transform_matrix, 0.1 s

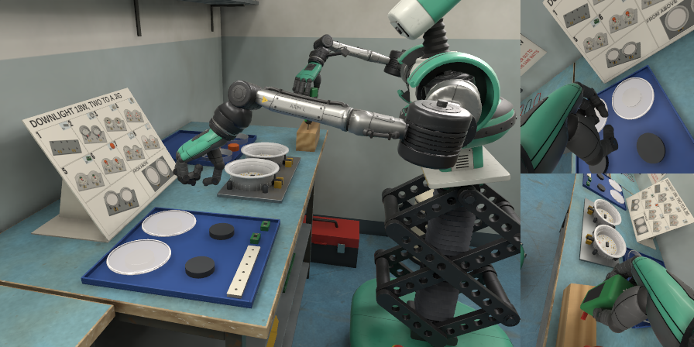R 445 -270 958, -2 -1 -100, 41 91 -1, 36, tips 16 21 124, 20 71 125, 4 71 125, -13 67 121, -28 68 109. L 583 466 905, 0 0 -100, -98 -19 0, 5, tips 17 -33 106, 18 -61 108, 7 -44 74, -10 -40 66, -21 -39 60. Base. Camera 279 1169 1229, 22 -91 -36, -97 -24 0
right matrix: -0.913 0.407 -0.016 0.445 0.407 0.913 -0.006 -0.270 0.013 -0.012 -1.000 0.958; gripper: 0.036; thumb: 0.016 0.021 0.124; index: 0.020 0.071 0.125; middle: 0.004 0.071 0.125; ring: -0.013 0.067 0.121; little: -0.028 0.068 0.109
left matrix: 0.188 -0.982 -0.005 0.583 -0.982 -0.188 0.002 0.466 -0.003 0.004 -1.000 0.905; gripper: 0.005; thumb: 0.017 -0.033 0.106; index: 0.018 -0.061 0.108; middle: 0.007 -0.044 0.074; ring: -0.010 -0.040 0.066; little: -0.021 -0.039 0.060
base: 0.000 0.000 0.000

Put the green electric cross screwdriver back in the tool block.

right matrix: -0.913 0.407 -0.015 0.445 0.407 0.913 -0.007 -0.270 0.011 -0.012 -1.000 0.958; gripper: 0.023; thumb: 0.016 0.020 0.124; index: 0.020 0.072 0.125; middle: 0.004 0.072 0.125; ring: -0.013 0.068 0.121; little: -0.028 0.069 0.109
left thumb: 0.017 -0.032 0.106; little: -0.022 -0.039 0.060
